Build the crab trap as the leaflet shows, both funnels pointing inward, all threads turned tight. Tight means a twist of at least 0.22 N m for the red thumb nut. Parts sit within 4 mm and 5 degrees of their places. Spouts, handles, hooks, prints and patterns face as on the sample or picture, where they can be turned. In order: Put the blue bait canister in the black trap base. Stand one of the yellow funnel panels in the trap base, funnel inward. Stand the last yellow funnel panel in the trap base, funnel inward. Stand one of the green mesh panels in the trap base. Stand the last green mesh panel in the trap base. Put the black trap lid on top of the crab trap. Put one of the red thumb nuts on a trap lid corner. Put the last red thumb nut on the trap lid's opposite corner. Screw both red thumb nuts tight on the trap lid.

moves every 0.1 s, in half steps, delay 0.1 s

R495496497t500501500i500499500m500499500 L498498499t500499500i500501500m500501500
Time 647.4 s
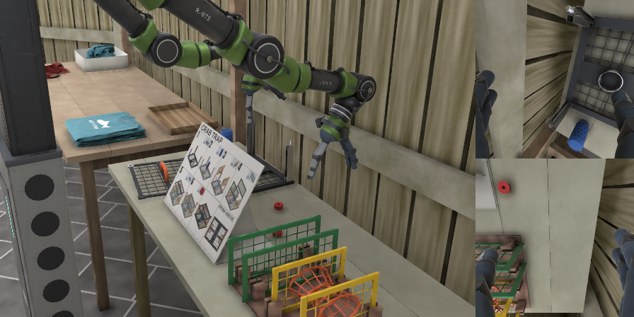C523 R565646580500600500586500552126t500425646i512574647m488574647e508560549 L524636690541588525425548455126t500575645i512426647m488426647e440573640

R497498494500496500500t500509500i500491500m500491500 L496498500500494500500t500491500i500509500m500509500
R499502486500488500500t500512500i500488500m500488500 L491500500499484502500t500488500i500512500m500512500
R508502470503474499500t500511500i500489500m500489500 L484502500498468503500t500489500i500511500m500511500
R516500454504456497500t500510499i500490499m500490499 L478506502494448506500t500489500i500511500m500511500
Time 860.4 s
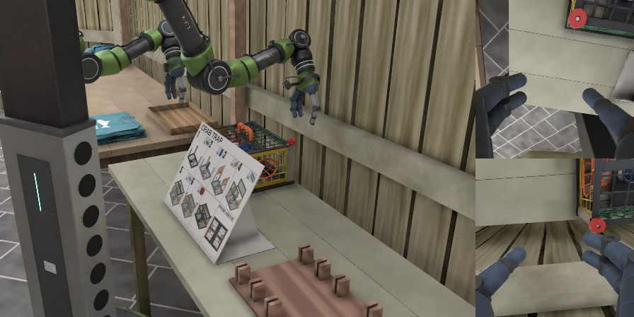C523 R554632652499600503453497588064t500459645i512539646m488539646e477588615 L443631709499600502550503413063t500541645i512461646m488460646e371592666

done
